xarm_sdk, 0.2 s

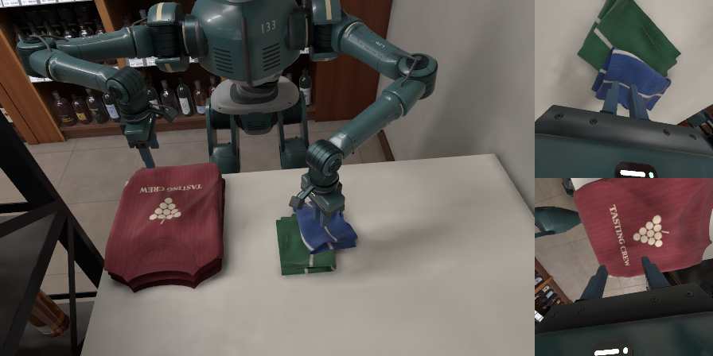R 351 -254 1001, -1 -1 -100, 100 1 -1, 60. L 501 158 884, 1 1 -100, -89 -46 -1, 18. Base. Camera 1088 51 1678, -68 -2 -73, 4 100 -6
right.set_servo_cartesian([350.9, -254.4, 1000.6, -179.4, 0.5, 90.4])
right.set_gripper_position(466)
left.set_servo_cartesian([500.8, 158.0, 883.5, -179.5, 0.1, -62.4])
left.set_gripper_position(137)
base.move(0.0, 0.0, 0.0)

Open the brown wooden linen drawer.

right.set_servo_cartesian([350.9, -254.4, 1000.1, -179.4, 0.5, 90.4])
left.set_servo_cartesian([504.6, 155.9, 882.5, -180.0, 0.3, -53.9])
base.move(-0.1, 0.0, 0.0)
